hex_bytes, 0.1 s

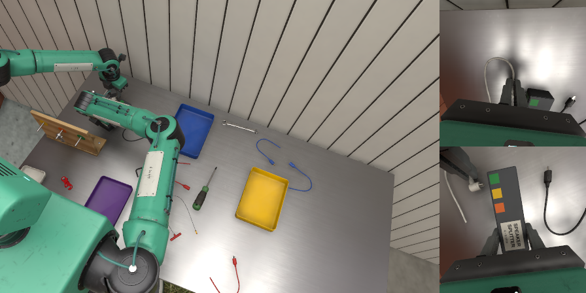R -316 1145 694, 15 95 26, 86 1 -52, 52. L -304 1141 834, 1 100 0, 86 0 -52, 6. Base. Camera 2016, 12 88 46, 99 -13 0

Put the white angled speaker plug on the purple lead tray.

800800800800800800A2E8037E6802800800800FFE800800800
